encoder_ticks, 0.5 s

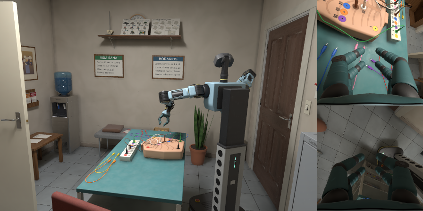R joints -38 132 9 124 -82 48 50, 372 -321 191, -2 -10 -99, -100 0 2, 24, tips 18 -20 131, 19 20 131, -19 20 131, -19 -20 131. L joints 65 65 -90 102 -114 111 111, 346 423 164, -41 52 -75, 41 84 36, 22, tips 19 19 131, 19 -19 131, -19 -20 131, -19 19 131. Torso joints 829. Base. Camera -1342 1139 693, 91 -36 -19, -37 -93 2
1616,3552,2149,3461,1115,2598,2618,24,18,-20,131,19,20,131,-19,20,131,-19,-20,131,2793,2783,1023,3213,755,3315,3313,22,19,19,131,19,-19,131,-19,-20,131,-19,19,131,829,0,0,2048

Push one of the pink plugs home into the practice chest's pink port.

1616,3552,2149,3462,1115,2597,2618,23,18,-20,131,19,20,131,-19,20,131,-19,-20,131,2756,2639,831,3013,813,3278,3075,23,19,19,131,19,-20,131,-19,-19,131,-19,19,131,829,0,0,2048
